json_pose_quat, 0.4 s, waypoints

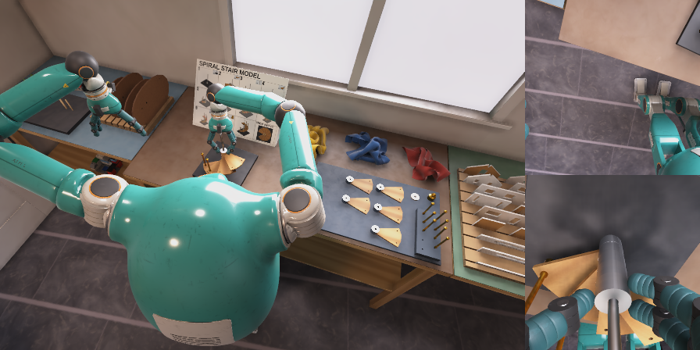R 444 38 112, -27 -3 -96, 7 -100 1, 25, tips 0 -22 145, 12 20 146, -12 20 147. L 322 331 326, 0 0 -100, 0 -100 0, 126, tips 0 75 145, 12 -74 147, -12 -74 147. Base. Camera -289 -164 992, 57 3 -82, 6 -100 0
{"right": {"position": [0.444, 0.038, 0.112], "rotation": [0.012, 0.990, 0.032, -0.139], "gripper": 0.025, "thumb": [0.000, -0.022, 0.145], "index": [0.012, 0.020, 0.146], "middle": [-0.012, 0.020, 0.147]}, "left": {"position": [0.322, 0.331, 0.326], "rotation": [0.002, -1.000, 0.000, 0.000], "gripper": 0.126, "thumb": [0.000, 0.075, 0.145], "index": [0.012, -0.074, 0.147], "middle": [-0.012, -0.074, 0.147]}, "base": [0.000, 0.000, 0.000]}

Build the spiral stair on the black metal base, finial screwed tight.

{"right": {"gripper": 0.038, "thumb": [0.000, -0.028, 0.145], "index": [0.012, 0.027, 0.147], "middle": [-0.012, 0.027, 0.147]}, "left": {"position": [0.321, 0.331, 0.326]}}
